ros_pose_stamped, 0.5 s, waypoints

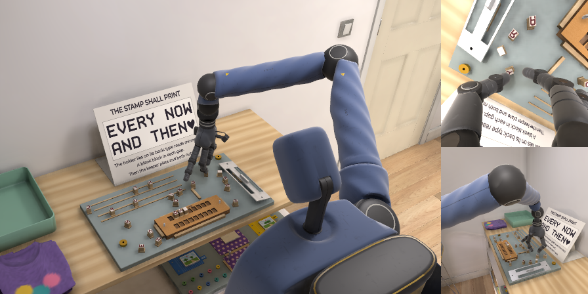R 791 -189 85, -1 0 -100, -54 84 1, 73, tips 0 -20 176, 15 25 178, -15 126 155. Base. Camera -498 650 1310, 66 -46 -60, -54 -84 6
pose: {position: {x: 0.7914, y: -0.1891, z: 0.0846}, orientation: {x: 0.282, y: -0.959, z: -0.004, w: 0.006}}
gripper: {position: 0.0731}
thumb: {thumb_x: 0.0000, thumb_y: -0.0201, thumb_z: 0.1762}
index: {index_x: 0.0152, index_y: 0.0248, index_z: 0.1780}
middle: {middle_x: -0.0152, middle_y: 0.1263, middle_z: 0.1555}
base: {forward: 0.0000, left: 0.0000, turn_left: 0.000}

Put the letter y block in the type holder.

pose: {position: {x: 0.7966, y: -0.1950, z: 0.0725}, orientation: {x: 0.275, y: -0.962, z: -0.003, w: 0.002}}
thumb: {thumb_x: 0.0000, thumb_y: -0.0196, thumb_z: 0.1761}
index: {index_x: 0.0152, index_y: 0.0251, index_z: 0.1774}
middle: {middle_x: -0.0152, middle_y: 0.1265, middle_z: 0.1557}
base: {forward: -0.0001, left: 0.0000, turn_left: 0.000}
